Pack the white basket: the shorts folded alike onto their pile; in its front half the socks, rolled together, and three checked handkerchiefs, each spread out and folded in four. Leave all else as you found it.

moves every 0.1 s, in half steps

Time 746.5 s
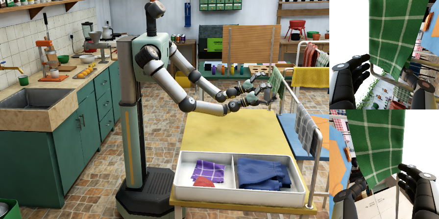C522 R652654698590459484460409507065t500458645i523541647m500541647r477541647e525660677 L659651753590459485540591492066t500542645i523459647m500459647r477459647e548661818

hold
hold
hold
hold
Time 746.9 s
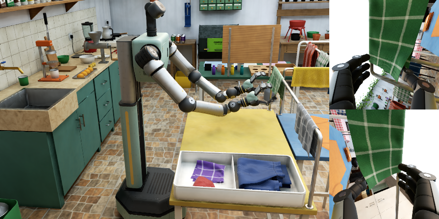C522 R652654698590459484460409507065t500458645i523541647m500541647r477541647e525660677 L659651753590459485540591492066t500542645i523459647m500459647r477459647e548661818

hold
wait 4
R496498501t500503500i500497500m500497500r500497500 L496498501t500497500i500503500m500503500r500503500
R493498501t500505500i500495500m500495500r500495500 Lt500495500i500505500m500505500r500505500
R493500501 L493500501
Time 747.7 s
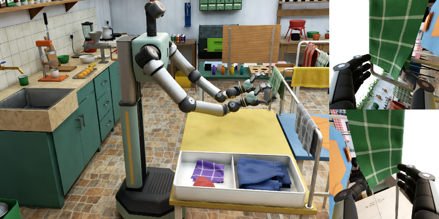C522 R652654698590459484460409507060t500460645i523538647m500538647r477538647e524660676 L659652753590459485540591492061t500540645i523462647m500462647r477462647e547661818

R493500501t500505500i500495500m500495500r500495500 L493500501t500495500i500505500m500505500r500505500
Rt500505500i500495500m500495500r500495500 L494500502502502499500t500495500i500505500m500505500r500505500
R494500499t500505500i500495500m500495500r500495500 L496500501t500495500i500505500m500505500r500505500
Rt500505500i500495500m500495500r500495500 L494500499t500495500i500505500m500505500r500505500
